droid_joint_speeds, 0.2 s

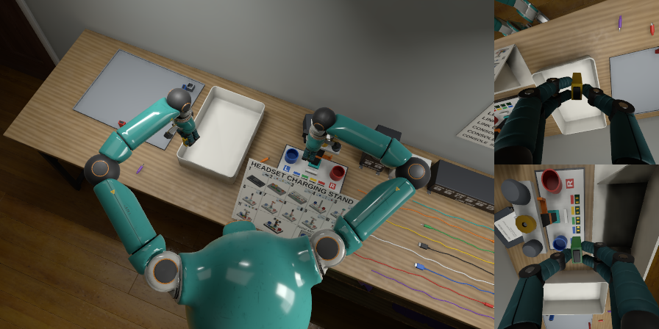R joints 119 88 -92 115 -70 87 80, 414 -294 263, 0 -2 -100, -86 50 -1, 11, tips 0 -14 145, 12 14 146, -12 14 146. L joints 116 55 -81 86 -72 93 97, 520 136 285, 1 0 -100, 76 65 0, 11, tips 0 15 145, 12 -14 146, -12 -13 147. Torso joints 456. Base. Camera -147 90 1492, 40 -11 -91, -15 -99 6

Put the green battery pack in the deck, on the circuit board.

[0.00, -0.01, 0.00, -0.01, 0.00, 0.00, 0.00, 1.00, 0.000, 0.000, 0.000, 0.000, 0.000, 0.000, 0.000, 0.000, 0.000, 0.00, 0.00, 0.00, -0.01, 0.00, 0.00, -0.01, 1.00, 0.000, 0.000, 0.000, 0.000, 0.000, 0.000, 0.000, 0.000, 0.000, 0.000, -0.051, -0.042, -0.05]
